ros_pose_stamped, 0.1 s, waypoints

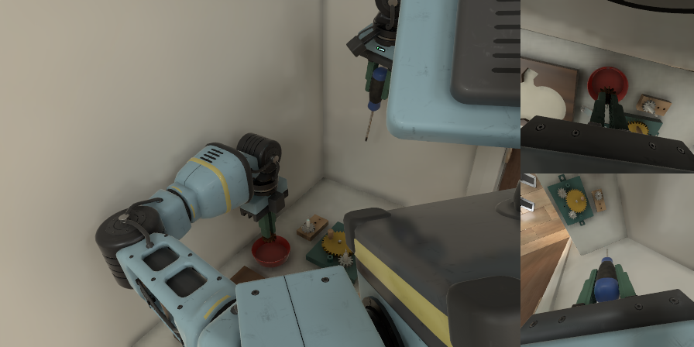R 618 -47 363, 28 -1 -96, 78 58 23, 29. L 551 222 85, -1 -1 -100, 66 -75 0, 9. Base. Camera -118 282 695, 83 -7 -56, -15 -98 -9
right_pose: {position: {x: 0.6177, y: -0.0471, z: 0.3635}, orientation: {x: 0.454, y: 0.879, z: 0.063, w: 0.129}}
right_gripper: {position: 0.0291}
left_pose: {position: {x: 0.5514, y: 0.2225, z: 0.0853}, orientation: {x: 0.936, y: 0.352, z: -0.005, w: 0.003}}
left_gripper: {position: 0.0087}
base: {forward: 0.0000, left: 0.0000, turn_left: 0.000}

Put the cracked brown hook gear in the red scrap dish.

right_pose: {position: {x: 0.6174, y: -0.0466, z: 0.3629}, orientation: {x: 0.449, y: 0.883, z: 0.062, w: 0.126}}
right_gripper: {position: 0.0004}
left_pose: {position: {x: 0.5527, y: 0.2208, z: 0.0796}, orientation: {x: 0.935, y: 0.353, z: 0.001, w: 0.003}}
left_gripper: {position: 0.0004}
base: {forward: 0.0001, left: 0.0001, turn_left: 0.000}
